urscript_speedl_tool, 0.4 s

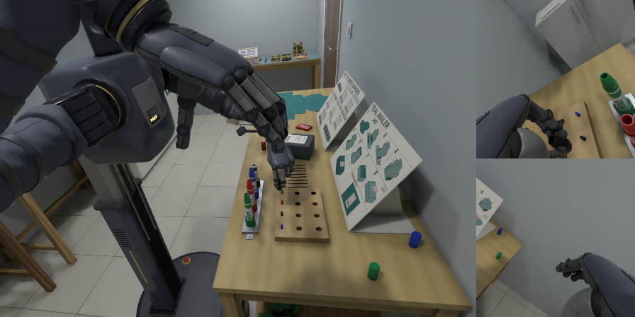R -31 138 279, 0 100 0, 99 0 -12, 96, tips 15 -12 123, 21 106 124, 4 106 125, -13 107 122, -28 104 102. L 64 517 674, 4 100 -3, -11 3 99, 9, tips 14 -35 124, 24 -56 126, 7 -61 126, -10 -41 58, -22 -41 52. Base. Camera 657, -7 52 85, 99 13 0

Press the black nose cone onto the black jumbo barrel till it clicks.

speedl(in_tool([0.000, 0.000, 0.000, 0.00, 0.00, 0.00]), a=5) # right
rq_move(0) # right
set_thumb([0.000, 0.000, 0.000]) # right
set_index([0.000, 0.000, 0.000]) # right
set_middle([0.000, 0.000, 0.000]) # right
set_ring([0.000, 0.000, 0.000]) # right
set_little([0.000, 0.000, 0.000]) # right
speedl(in_tool([0.073, 0.211, -0.053, 0.06, -0.05, 0.00]), a=5) # left
rq_move(255) # left
set_thumb([0.000, 0.000, 0.000]) # left
set_index([0.000, 0.000, 0.000]) # left
set_middle([0.000, 0.000, 0.000]) # left
set_ring([0.000, -0.002, -0.003]) # left
set_little([-0.001, -0.002, -0.002]) # left
set_base([0.000, 0.000, 0.000])
